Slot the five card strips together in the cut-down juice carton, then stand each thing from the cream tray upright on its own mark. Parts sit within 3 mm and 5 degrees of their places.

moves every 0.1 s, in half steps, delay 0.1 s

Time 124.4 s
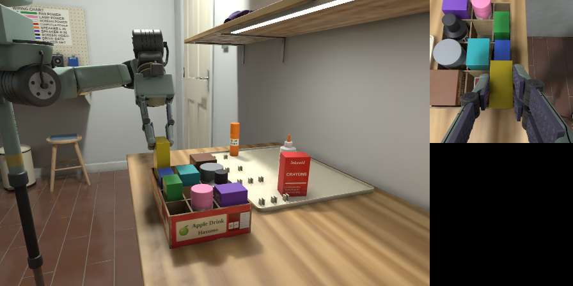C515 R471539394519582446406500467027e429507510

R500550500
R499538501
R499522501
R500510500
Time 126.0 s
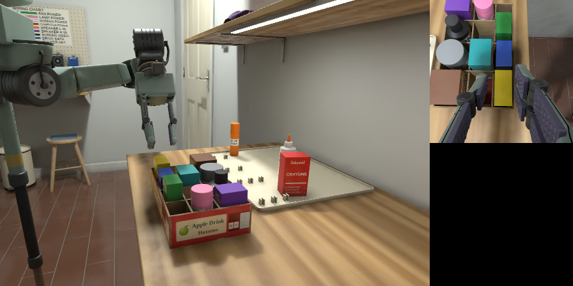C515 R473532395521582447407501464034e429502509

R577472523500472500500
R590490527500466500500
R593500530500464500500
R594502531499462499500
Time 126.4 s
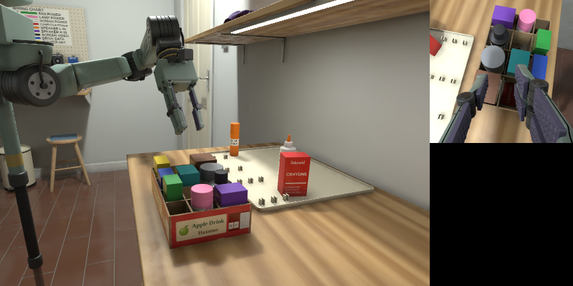C515 R491529400532582453418500443034e431497507

R596502530499462499500
R597502531500462500500e522486480
R596502530501462499500
R593504530500462497500
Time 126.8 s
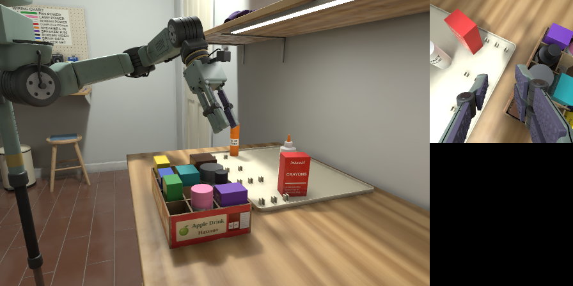C515 R512529407543583464436500423034e435493503

R594502531500462497500
R592502531501462499500
R594502531501462499503
R592502531500464497503
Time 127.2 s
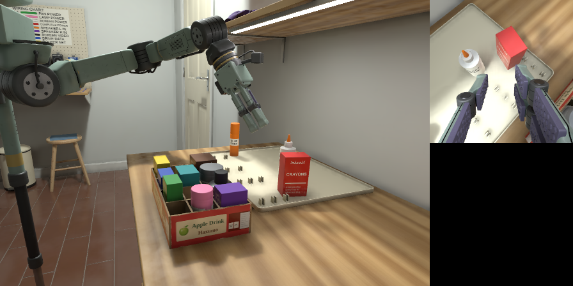C515 R532529413552582477460500408035e442490496

R586502531500466497500
R569502524501472499500
R549502516501480499500
R522502507
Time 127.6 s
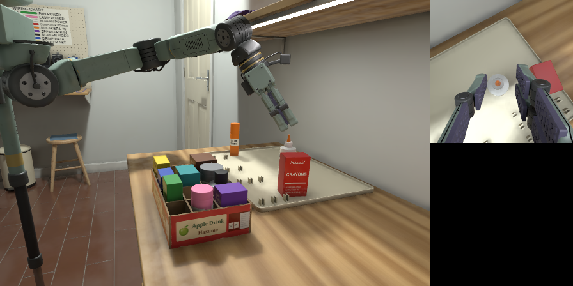C515 R547529418556582488479500402037e448488488

R504500502499496499500
hold
hold
R500518500
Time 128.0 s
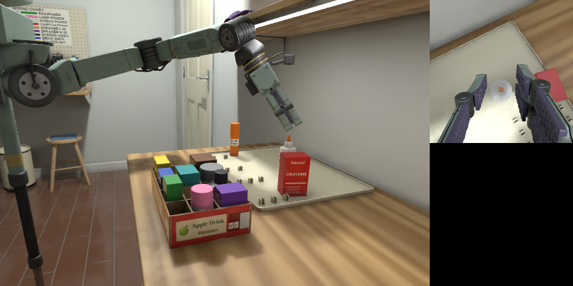C515 R548529419556582489481500402037e449488488

R499534499
R499542499
R500540500
R500532500
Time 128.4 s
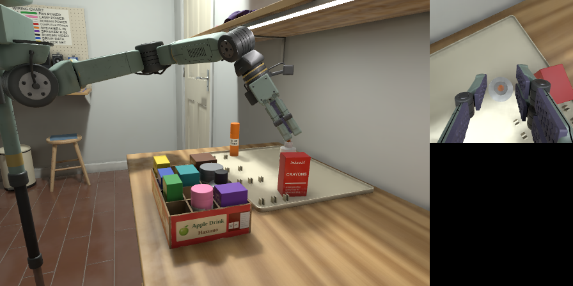C515 R548536418556582489481500402037e449491489

R500524500500500500473
R500512500
hold
R500502500
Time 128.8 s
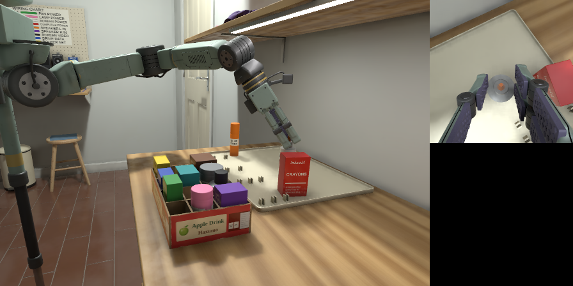C515 R548541418556582489481500402030e449493489

hold
R500500500
hold
hold
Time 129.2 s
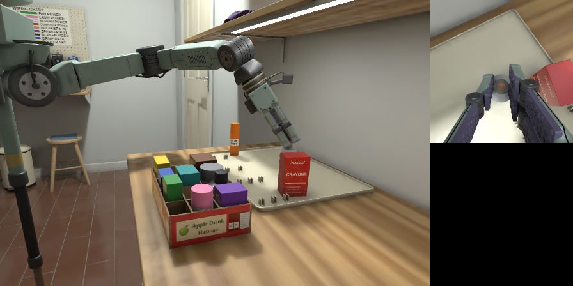C515 R548541419556582489481500402019e449494489

hold
R492480494503506500500
R481460488504512502500
R460446479503522500500
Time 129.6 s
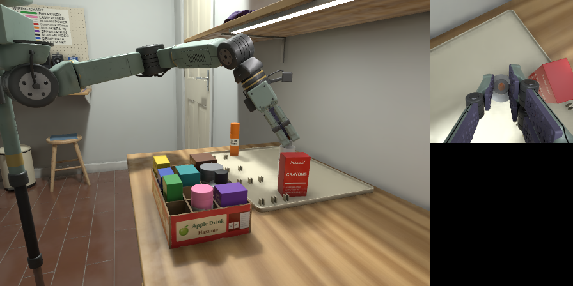C515 R546537417556582488477501403019e449491489

R444446472500532500500
R435448466497536500500
R433452461497536500500
R433458455499536501500
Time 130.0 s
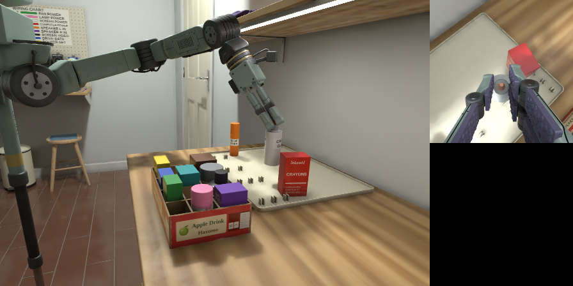C515 R535527411552582476457501410019e444489493

R432460451499538501500
R430464442499538501500
R426466435497538500500
R426470429499538499500
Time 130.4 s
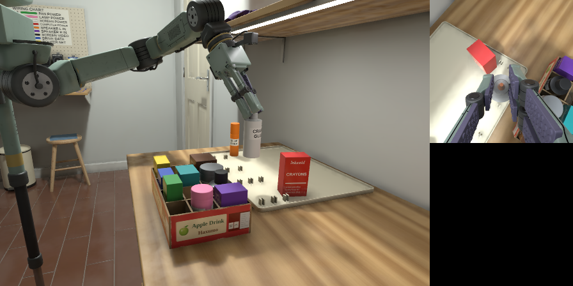C515 R518518398542582460431500427019e442488495

R427472426500536500500
R425474425499536501500
R427474426499538501500
R436484434500536500500
